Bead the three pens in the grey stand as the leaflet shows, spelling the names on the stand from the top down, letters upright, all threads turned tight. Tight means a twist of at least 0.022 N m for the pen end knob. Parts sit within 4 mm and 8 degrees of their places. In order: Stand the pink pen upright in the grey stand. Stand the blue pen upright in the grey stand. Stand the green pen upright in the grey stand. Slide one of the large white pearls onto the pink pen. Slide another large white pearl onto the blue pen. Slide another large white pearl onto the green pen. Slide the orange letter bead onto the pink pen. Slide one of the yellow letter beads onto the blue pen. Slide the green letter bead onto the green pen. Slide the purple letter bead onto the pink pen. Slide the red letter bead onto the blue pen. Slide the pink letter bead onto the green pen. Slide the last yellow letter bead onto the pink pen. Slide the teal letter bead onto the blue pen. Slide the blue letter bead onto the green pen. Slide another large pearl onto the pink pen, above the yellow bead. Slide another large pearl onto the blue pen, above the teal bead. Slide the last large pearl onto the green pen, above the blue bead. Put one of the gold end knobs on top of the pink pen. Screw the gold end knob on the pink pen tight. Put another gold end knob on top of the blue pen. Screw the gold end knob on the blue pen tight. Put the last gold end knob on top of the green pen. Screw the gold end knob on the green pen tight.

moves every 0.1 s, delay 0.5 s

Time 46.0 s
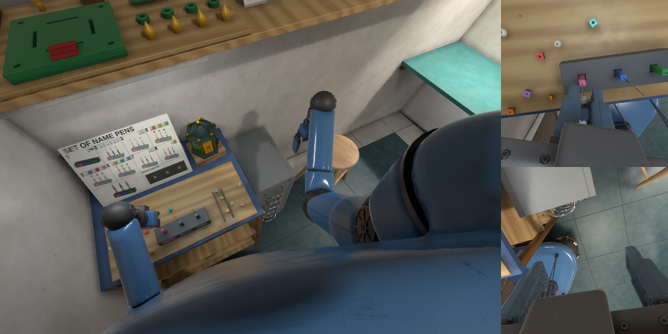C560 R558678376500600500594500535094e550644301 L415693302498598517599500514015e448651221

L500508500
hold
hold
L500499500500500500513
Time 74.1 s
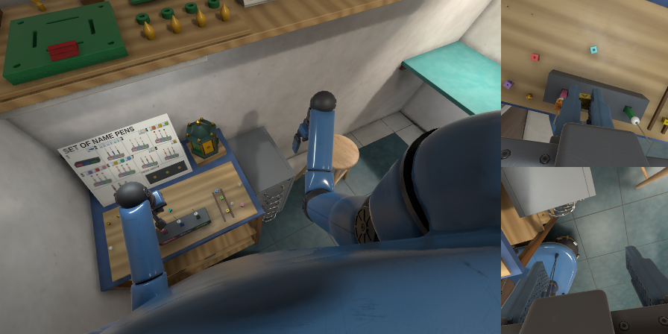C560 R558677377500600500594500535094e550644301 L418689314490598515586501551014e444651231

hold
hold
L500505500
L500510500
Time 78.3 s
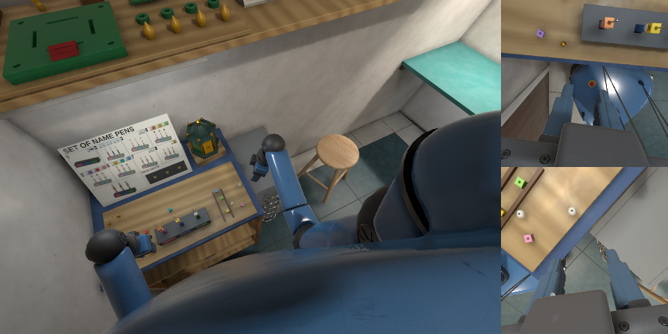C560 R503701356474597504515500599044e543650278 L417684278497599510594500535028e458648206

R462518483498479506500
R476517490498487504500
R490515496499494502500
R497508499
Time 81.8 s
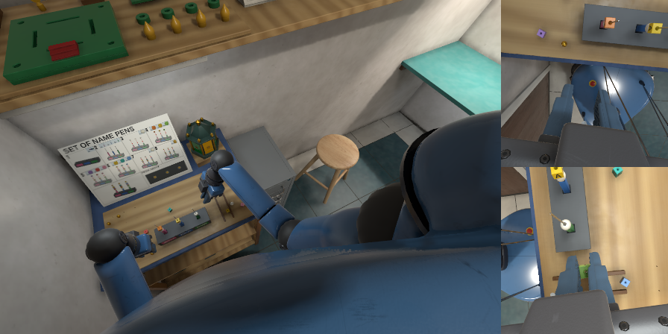C560 R455696326462590480451499587014e532649281 L417684278496599510594500535028e457648206

hold
hold
hold
R500503500
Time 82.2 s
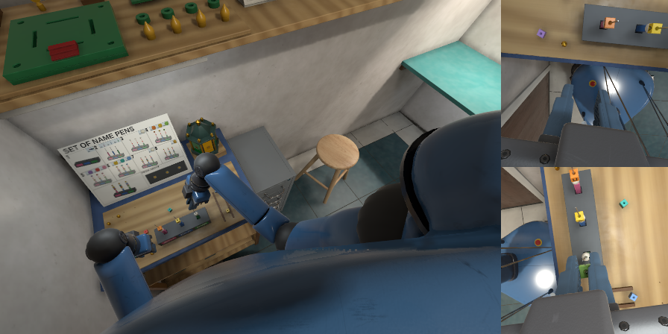C560 R446686317461590480454500589014e529649279 L417684278496599510594500535028e457648206

R499507500
R499508500
R500508500
R500510500
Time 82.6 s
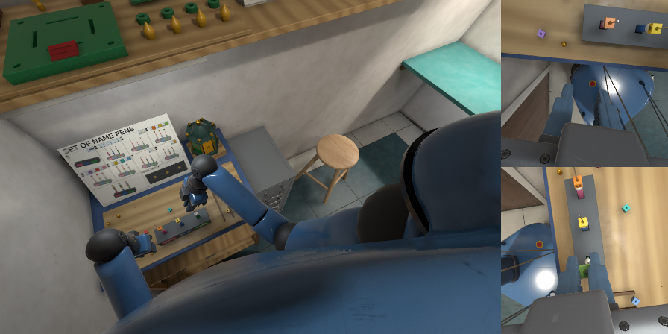C560 R445685315461590480454500589014e529649278 L417684278496599510594500535028e457648206

R500513500
R500521500
R500528500
R500527500
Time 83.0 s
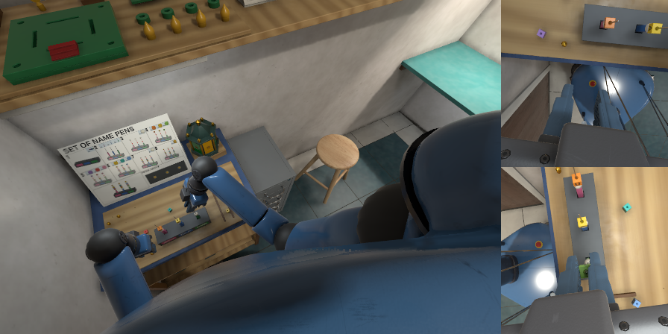C560 R444688315461590479454500589014e529649278 L417684278496599510594500535028e458648206

R501520500
R501510500
R500503500
hold
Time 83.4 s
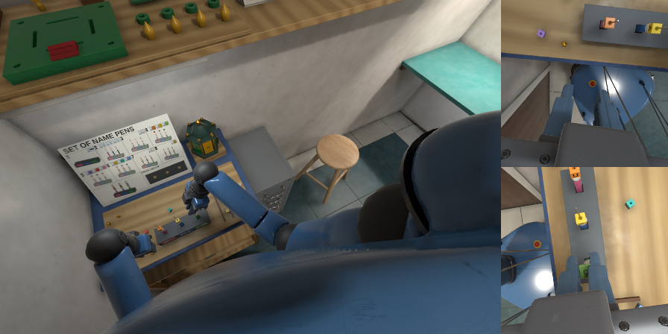C560 R444696315461590479453500588014e530649278 L417684278496599510594500535028e457648206

hold
R500500500500500500514
hold
R500499500
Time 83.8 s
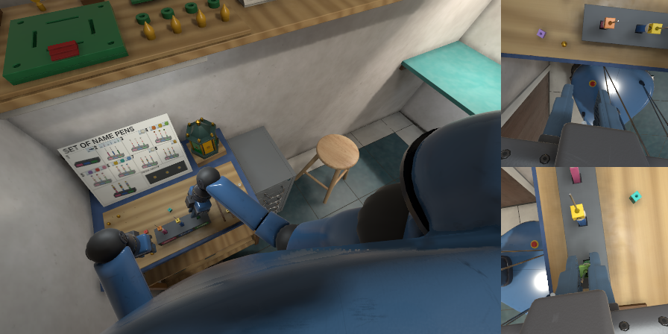C560 R445703315461590479454500589014e530649278 L417684278496599510594500535028e458648206

hold
hold
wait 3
R509498504502504497500 L496504500500501500500
R519497508503509494500 L492509501500503500500
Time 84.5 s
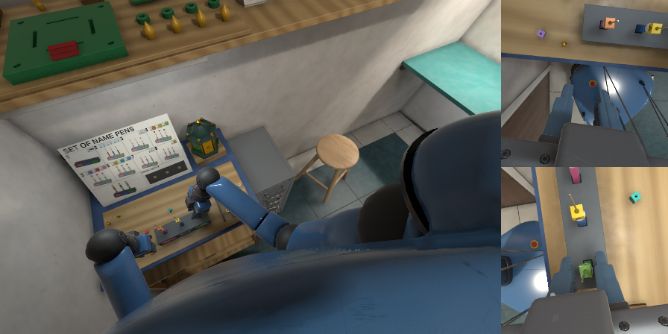C560 R444703315461590480454500589028e530649278 L417684278496599510594500535028e457648206

R530495509503514492500 L490511501501504501500
R539493510503519491500 L489513501501504501500
R548491508502525492500 L486517501501505500500
R554489505501529494500 L482521502502506500500
R556488503500531495500 L481523502502507501500
R557488502499532495500 L480524502501507501500
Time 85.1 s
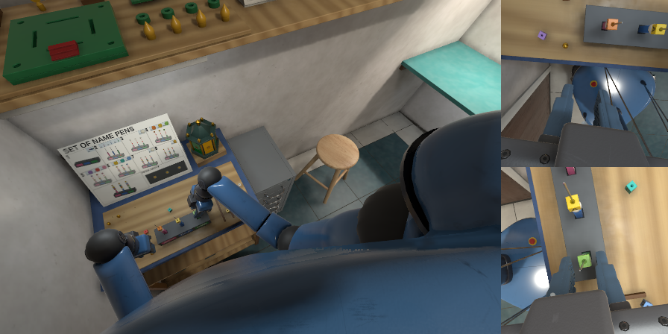C560 R448703317464592484460500591028e532650276 L416686278497599510594500533028e458649207

R558488502499532495500 L478525503501507501500
R557488502499532495500 L478525503502508501500
R558488502498532495500 L479525502502508501500
R558488502497532495500 L480524502502507501500
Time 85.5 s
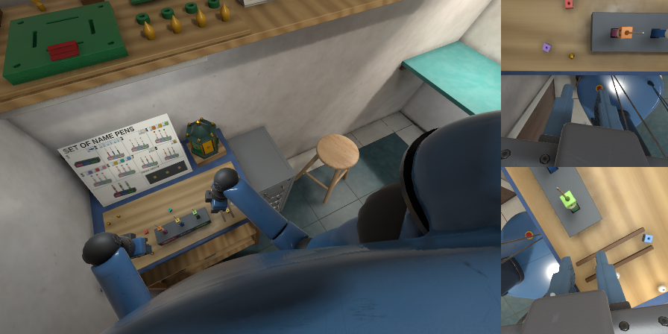C560 R468699320471596498494500600028e544651267 L409694279497599512597499526028e459649210

R558487501496532495500 L482522502501506500500
R557487501496531496500 L483521501501505500500
R552489501497529497500 L487518501501504501500
R544491500497525497500 L493514501501503501500
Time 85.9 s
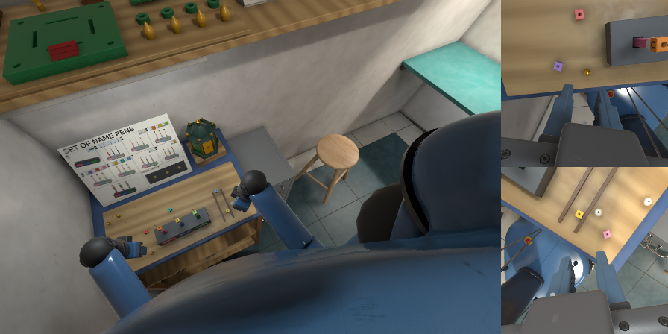C560 R493693321480597509542500591028e554651255 L400705280498599515599500514028e457650215

R533493499497518497500 L496511501
R521496500498512498500 L498510500
R510498501 L499506500
hold
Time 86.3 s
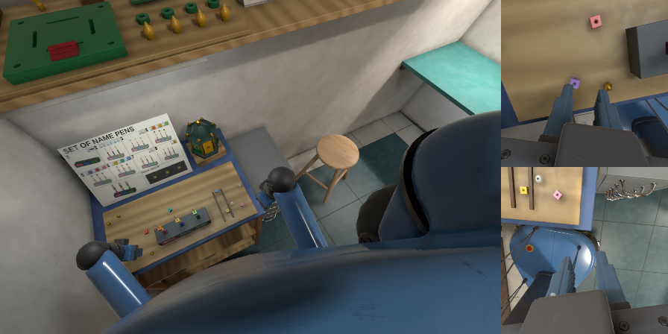C560 R519687322490599511579501562028e555649244 L391716281500599517600500505028e453651221

hold
hold
R501500500 L500507500
L500513500
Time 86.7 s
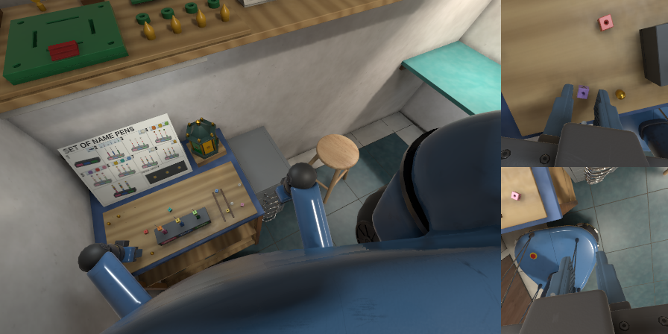C560 R533684322496599509593501536028e551648241 L389721282499598518600500502028e451651222

L500513500
R500500500500501500500 L500510500500500500483
L500506500
hold
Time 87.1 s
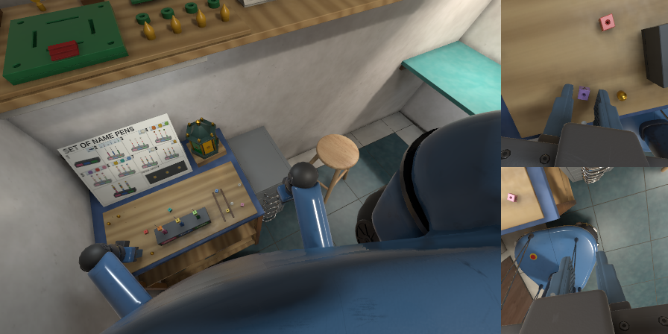C560 R534684322496600509593500535028e551649241 L389722282499598518600500502028e451651222

hold
hold
hold
hold
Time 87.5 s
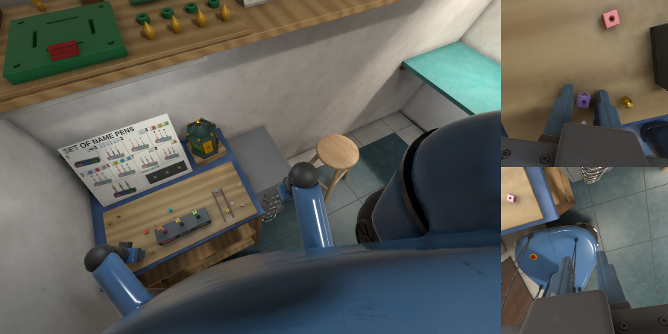C560 R534684322497600509594500535028e551649241 L389727282500598518600500502028e451651223

L500500500500500500496
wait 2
L500490500
L502479501500499500500
L509468507500494500500
L517460513500489500500
R500499500 L523455518500485499500
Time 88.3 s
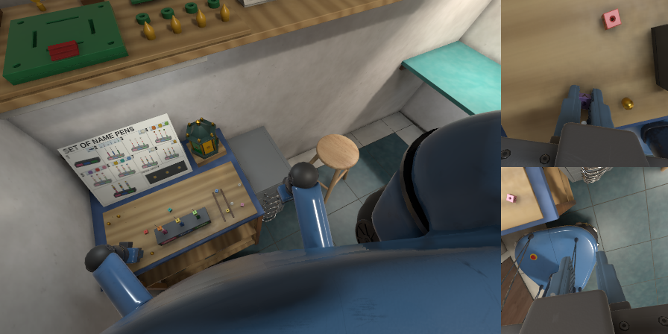C560 R534684322497600509594500535028e551649241 L389728282499598518600500502014e450651223

L526452521500482499500
L527451522500482499500
L526453521500482499500
L526462521500485499500
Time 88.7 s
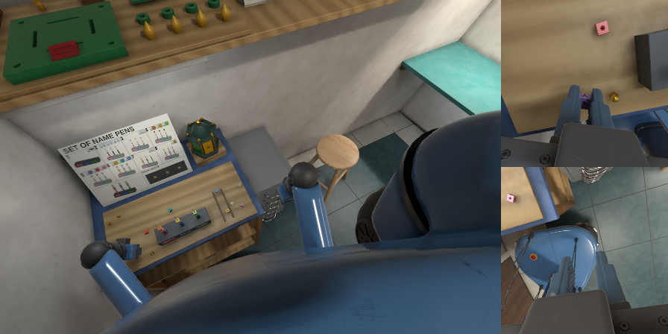C560 R535684322497600509594500535028e551649241 L392717284498598518600501508014e452651221

L527472521500489499500
L522484518500494500500
L516493513
L509498507
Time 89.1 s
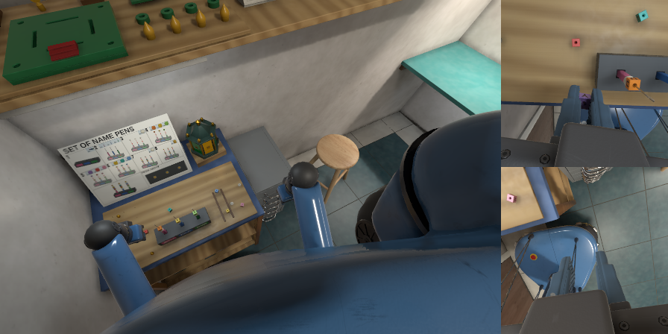C560 R534684322497600509594500535028e551649241 L403696293493598517594501534014e452651218

hold
hold
hold
L500506501
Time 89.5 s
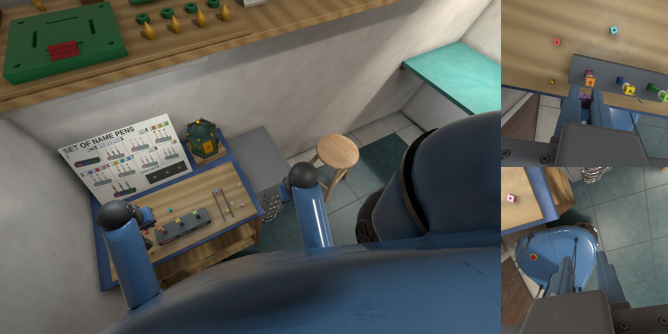C560 R534684322497600509594500535028e551649241 L413685300491598515589501546014e448651221

L500511501
L500511500
L499509500
L500509500
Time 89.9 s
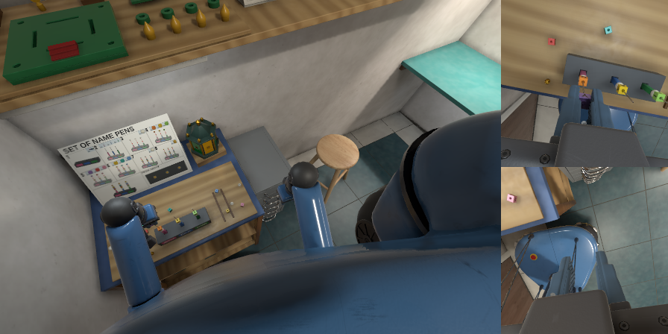C560 R534684322497600509594500535028e551649241 L414685302491598515589501546014e448651222

L500511500
L500516500
L500521500
L500520499
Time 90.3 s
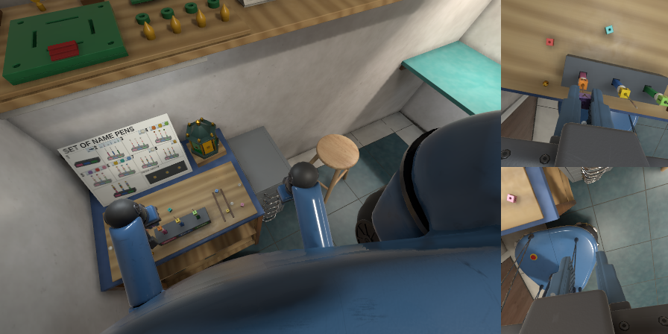C560 R534684322497600509594500535028e551649241 L414689302491598515589501546014e448651221

L500515499
L500508500
hold
hold
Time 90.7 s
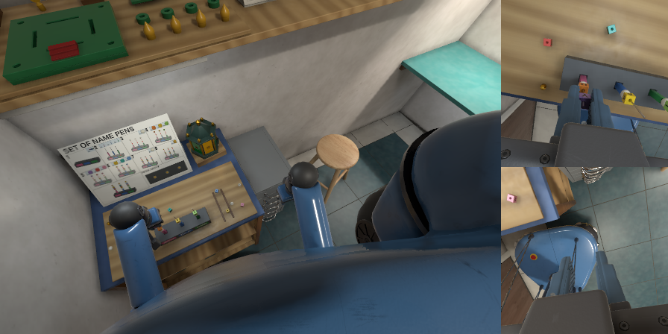C560 R534684322497600509594500535028e551649241 L414696302491598515589501546014e448651220

hold
L500499500500500500514
hold
hold
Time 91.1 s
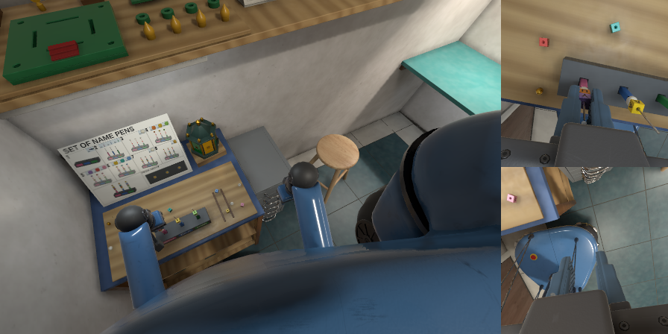C560 R534684322497600509594500535028e551649241 L414701302491598515589501546014e449651219

hold
hold
hold
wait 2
L496500508
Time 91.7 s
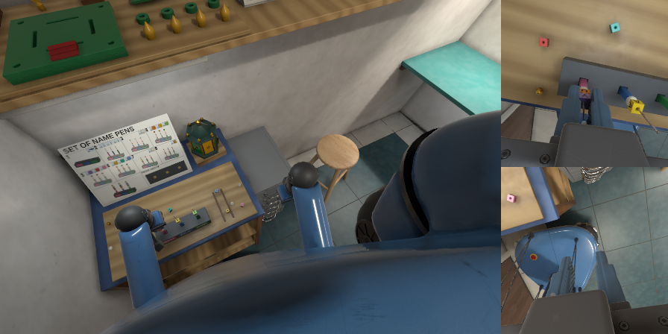C560 R534684322497600509594500535028e551649241 L414701302491598515589501546018e449651219

L490500516
L479501518500499500500
L470505514500498500500
L465518503500497500500
L464531491500497500500
R500500499 L469535486500498500500
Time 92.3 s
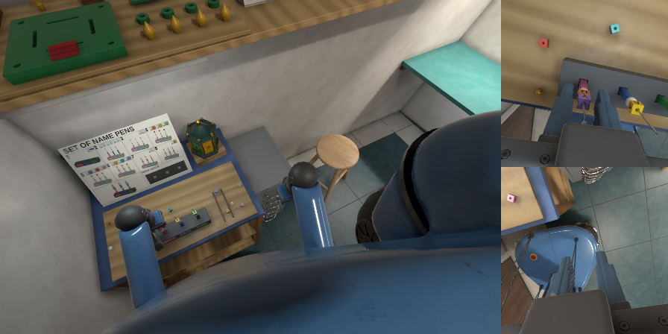C560 R534684322497600509594500535028e551649242 L414701303491598516589501546028e448651220

L477534488501498500500
L487527493
L494519497
L498509499
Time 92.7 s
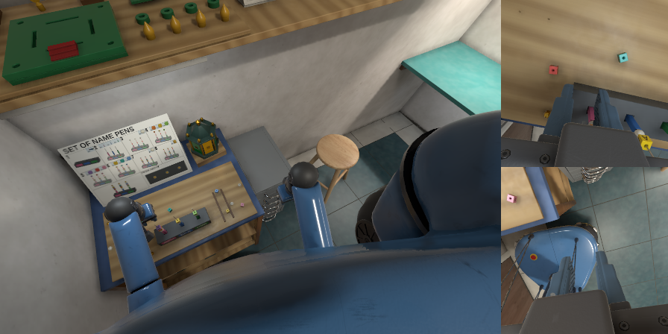C560 R534684322497600509594500535028e551649241 L402705308491598515587500549028e444652229

hold
L500500500
hold
L500501500
